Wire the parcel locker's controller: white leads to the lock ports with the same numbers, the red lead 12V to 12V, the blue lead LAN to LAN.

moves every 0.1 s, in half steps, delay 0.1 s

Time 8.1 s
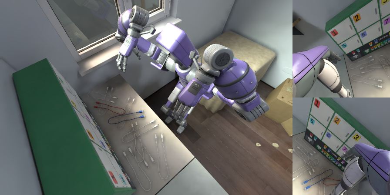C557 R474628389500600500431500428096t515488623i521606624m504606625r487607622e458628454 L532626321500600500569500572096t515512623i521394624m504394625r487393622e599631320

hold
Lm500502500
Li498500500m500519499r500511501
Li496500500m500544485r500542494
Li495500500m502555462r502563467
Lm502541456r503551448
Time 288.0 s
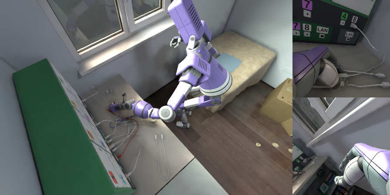C557 R551719536453536419414500551013t515527624i515566625m506544574r490541566e643732514 L414747398460565565585500552011t516471624i515435626m507457570r490460563e522703349

Lt499501500m499500502
Lm500500502
Lm500500502
Lt499501500
hold
L500498500
L500486500
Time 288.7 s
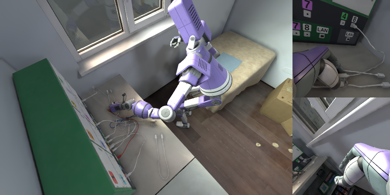C557 R551719536453536419414500551013t515527624i515566625m506544574r490541566e643732514 L414747398460565565585500552011t515472624i515434626m506457574r490460566e522703349

L498472505
L497458520500504500500
L493452539500508500500
L488454564500510500500
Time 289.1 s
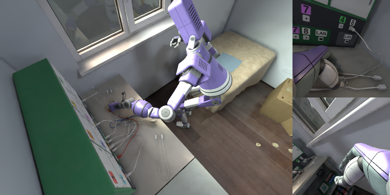C557 R551719536453536419414500551013t515527624i515566625m506544574r490541566e643732514 L414740401461564566586500551012t515472624i515434626m506457574r490460566e520700349

L486468583500512500500
L487486585502512499500
L489502571500510500500
L491516545500506500500
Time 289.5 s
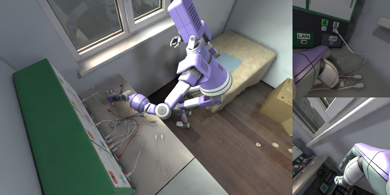C557 R551719536453536419414500551013t515527624i515566625m506544574r490541566e643732514 L411735417467564569590500544012t515472624i515434626m506457574r490460566e513704357

L496524518500504500500
L498518505
L500506500
hold
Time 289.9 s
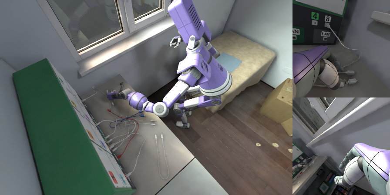C557 R551719536453536419414500551013t515527624i515566625m506544574r490541566e643732514 L410738421469564570591500541012t515472624i515434626m506457574r490460566e512706359

hold
L495504512500498500500e493500508
L489510526
L482518540500498500500
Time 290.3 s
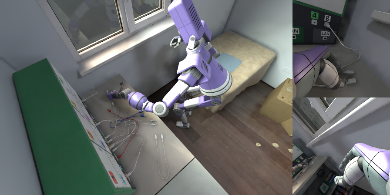C557 R551719536453536419414500551013t515527624i515566625m506544574r490541566e643732514 L409739424468564569591500542012t515472624i515434626m506457574r490460566e511706361

L482524540500496500500
L486526534
L491528522
L496526509
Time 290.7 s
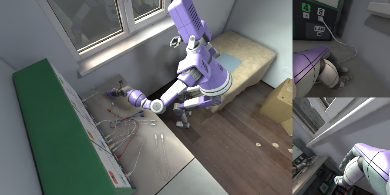C557 R551719536453536419414500551013t515527624i515566625m506544574r490541566e643732514 L406745431467564569590500543012t515472624i515434626m506457574r490460566e508711368

L499520503
hold
hold
hold
